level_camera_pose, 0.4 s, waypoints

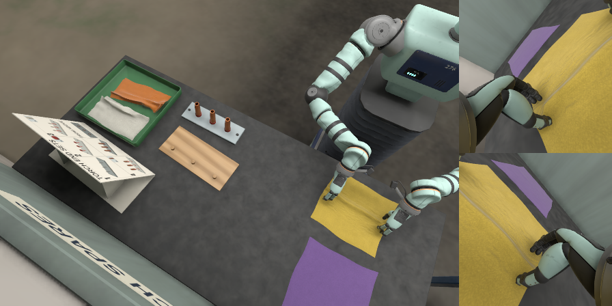R 417 1015 305, -1 100 -2, -57 -2 -82, 48, tips 13 0 104, 18 59 105, 4 64 106. L 595 1015 184, -1 100 -1, 56 2 83, 34, tips 13 -10 105, 18 -54 106, 4 -58 105. Base. Camera 1028, 2 91 42, 100 -2 0
R604754326499600498443498418048t500500500i500500500m500500500 L649754296499600499556502583034t500500500i500500500m500500500 B500500500

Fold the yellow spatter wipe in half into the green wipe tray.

R604754327499600499444499417000t502536496i500480494m500488497 L649754296499600499556501583030t500502500i500502500m500508500 B500501500
